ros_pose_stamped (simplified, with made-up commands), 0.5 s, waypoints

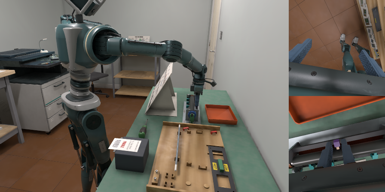R 537 -413 65, 0 0 -100, -77 -63 0, 21. L 367 327 271, 0 0 -100, 0 -100 0, 110. Base. Camera -402 -1090 532, 58 73 -35, 78 -62 -1
right_pose: {position: {x: 0.5366, y: -0.4127, z: 0.0647}, orientation: {x: -0.903, y: 0.429, z: 0.003, w: 0.001}}
right_gripper: {position: 0.0213}
left_pose: {position: {x: 0.3672, y: 0.3275, z: 0.2707}, orientation: {x: 1.000, y: 0.000, z: 0.001, w: 0.001}}
left_gripper: {position: 0.1100}
base: {forward: 0.0000, left: 0.0000, turn_left: 0.000}

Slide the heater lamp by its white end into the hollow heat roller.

right_pose: {position: {x: 0.5332, y: -0.4140, z: 0.0892}, orientation: {x: -0.902, y: 0.433, z: 0.003, w: 0.000}}
left_pose: {position: {x: 0.3672, y: 0.3276, z: 0.2704}, orientation: {x: 1.000, y: 0.000, z: 0.001, w: 0.001}}
